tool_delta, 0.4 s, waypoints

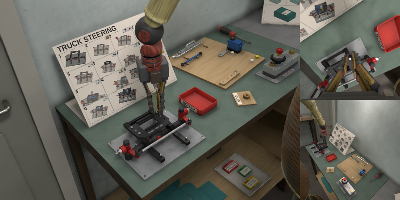R -27 662 821, 1 100 -1, 98 -1 20, 13. Base. Camera 1621, -4 61 79, 100 7 0

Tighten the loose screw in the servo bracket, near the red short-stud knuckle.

R499496500500501429495 B500500500
